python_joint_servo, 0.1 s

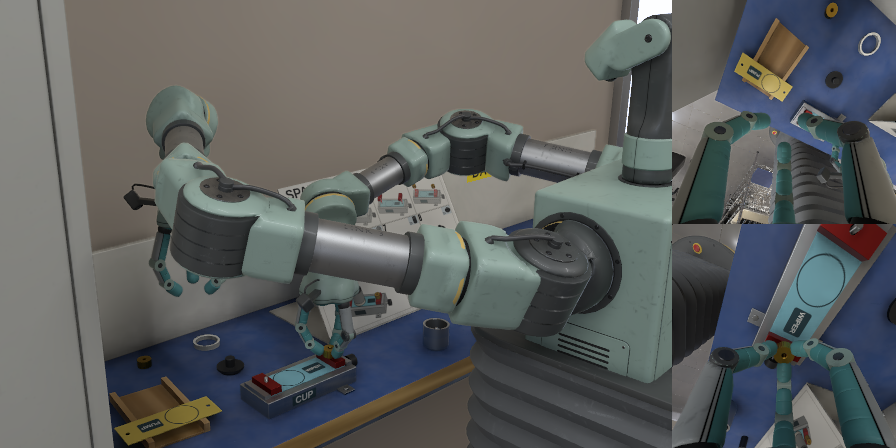R joints 101 -12 -108 75 -100 88 -114, 453 155 58, 0 0 -100, 99 -15 0, 18, tips 0 -17 146, 15 9 146, -14 8 146. L joints 111 54 -95 87 -124 128 -47, 513 372 220, 0 0 -100, 82 -57 0, 37, tips 0 26 146, 23 -13 146, -23 -13 147. Torso joints 348. Base. Camera -401 982 672, 67 -67 -32, -70 -71 -1
right.servo_j([1.757, -0.216, -1.887, 1.303, -1.741, 1.527, -1.990])
right.gripper.move(0.018)
right.move_thumb(0.000, -0.017, 0.146)
right.move_index(0.015, 0.009, 0.146)
right.move_middle(-0.014, 0.008, 0.146)
left.servo_j([1.936, 0.938, -1.665, 1.513, -2.167, 2.229, -0.817])
left.gripper.move(0.037)
left.move_thumb(0.000, 0.026, 0.146)
left.move_index(0.023, -0.013, 0.146)
left.move_middle(-0.023, -0.013, 0.147)
torso.move(0.348)
base.move(0.000, 0.000, 0.000)

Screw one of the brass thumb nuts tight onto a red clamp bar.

right.servo_j([1.741, -0.210, -1.864, 1.302, -1.772, 1.554, -1.326])
right.gripper.move(0.003)
right.move_thumb(0.000, -0.004, 0.140)
right.move_index(-0.003, -0.002, 0.135)
right.move_middle(0.001, -0.001, 0.137)
left.gripper.move(0.038)
left.move_thumb(0.000, 0.027, 0.146)
left.move_index(0.023, -0.013, 0.147)
